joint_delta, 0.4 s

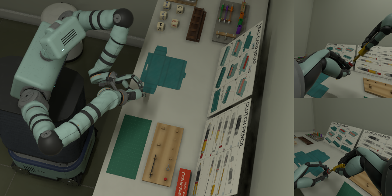R joints 138 79 -99 123 -105 37 -106, 536 -51 189, -4 59 -81, 97 22 11, 9, tips 14 26 104, 18 48 106, 3 47 105. L joints 141 30 -120 134 82 -144 -106, 528 4 120, 80 -47 -38, -60 -63 -49, 10, tips 13 -27 105, 18 -50 105, 3 -50 105. Torso joints 93. Base. Camera 791 -1051 1777, -11 52 -84, 97 24 2

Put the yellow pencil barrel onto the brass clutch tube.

R489490500509453492546491t501509497i499494498m501497498 L500500500500500500500490t502479492i499512495m500508497 B500500500
